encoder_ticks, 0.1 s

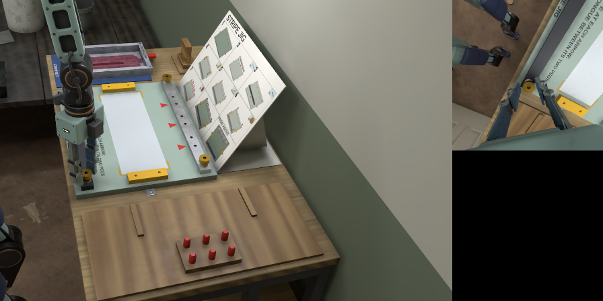R joints 9 28 0 143 -2 8 39, 317 -46 64, 1 -1 -100, 72 70 0, 39. Torso joints 429. Base. Camera 241 -1023 943, 32 71 -63, 94 -32 12
2145,2371,2046,3672,2029,2144,2488,39,429,0,0,2048

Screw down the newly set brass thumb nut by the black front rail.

2191,2371,2092,3674,1895,2144,2313,39,429,0,0,2048
